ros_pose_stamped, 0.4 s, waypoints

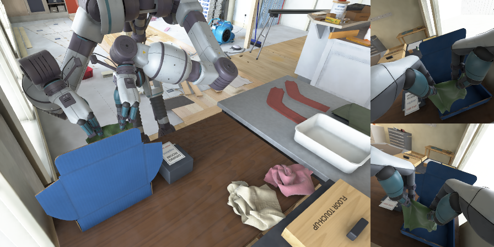R 487 -416 248, 1 30 -95, 100 -1 1, 0, tips 21 41 154, 25 62 154, 9 55 84. L 493 -330 250, 1 -29 -96, -100 0 -1, 0, tips 21 -46 155, 25 -66 155, 9 -55 84. Base. Camera 1116 -518 736, -63 47 -61, 58 82 3
right_pose: {position: {x: 0.4874, y: -0.4162, z: 0.2483}, orientation: {x: -0.702, y: -0.696, z: -0.112, w: 0.104}}
right_gripper: {position: 0.0000}
right_thumb: {thumb_x: 0.0213, thumb_y: 0.0414, thumb_z: 0.1538}
right_index: {index_x: 0.0254, index_y: 0.0620, index_z: 0.1543}
right_middle: {middle_x: 0.0087, middle_y: 0.0546, middle_z: 0.0840}
left_pose: {position: {x: 0.4932, y: -0.3303, z: 0.2505}, orientation: {x: 0.700, y: -0.699, z: 0.108, w: 0.100}}
left_gripper: {position: 0.0000}
left_thumb: {thumb_x: 0.0206, thumb_y: -0.0465, thumb_z: 0.1546}
left_index: {index_x: 0.0250, index_y: -0.0657, index_z: 0.1554}
left_middle: {middle_x: 0.0087, middle_y: -0.0548, middle_z: 0.0835}
base: {forward: 0.0000, left: 0.0000, turn_left: 0.000}

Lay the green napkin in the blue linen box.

right_pose: {position: {x: 0.4779, y: -0.4286, z: 0.2483}, orientation: {x: -0.702, y: -0.696, z: -0.110, w: 0.104}}
right_thumb: {thumb_x: 0.0216, thumb_y: 0.0500, thumb_z: 0.1516}
right_index: {index_x: 0.0263, index_y: 0.0567, index_z: 0.1527}
right_middle: {middle_x: 0.0087, middle_y: 0.0546, middle_z: 0.0841}
left_pose: {position: {x: 0.4827, y: -0.3432, z: 0.2507}, orientation: {x: 0.699, y: -0.699, z: 0.108, w: 0.100}}
left_gripper: {position: 0.0005}
left_thumb: {thumb_x: 0.0218, thumb_y: -0.0579, thumb_z: 0.1515}
left_index: {index_x: 0.0260, index_y: -0.0577, index_z: 0.1524}
left_middle: {middle_x: 0.0088, middle_y: -0.0548, middle_z: 0.0843}
base: {forward: 0.0002, left: 0.0000, turn_left: 0.000}
